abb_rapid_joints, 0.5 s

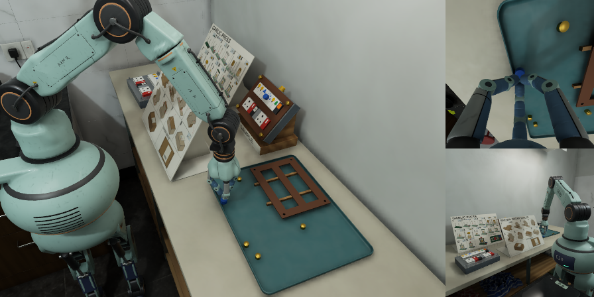R joints 117 50 98 7 34 6, -249 -470 50, 0 0 -100, -62 -78 0, 4, tips 0 -10 146, 8 4 147, -9 5 147. Torso joints 317. Base. Camera -894 -252 792, 73 -24 -64, -32 -95 0
MoveAbsJ [116.7,50.1,97.9,7.3,34.5,5.5], vmax, fine, tool0;
g_MoveTo 3.6;
Set_thumb [0.0,-9.8,146.2];
Set_index [8.5,4.5,146.6];
Set_middle [-8.8,5.0,146.5];
Set_torso [316.8];
Set_base [0.0,0.0,0.0];

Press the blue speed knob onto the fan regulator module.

MoveAbsJ [116.6,52.3,97.4,7.6,32.7,5.2], vmax, fine, tool0;
g_MoveTo 3.7;
Set_thumb [0.0,-9.9,146.3];
Set_index [8.6,4.6,146.8];
Set_middle [-8.3,5.5,146.8];
Set_base [0.1,0.0,0.0];
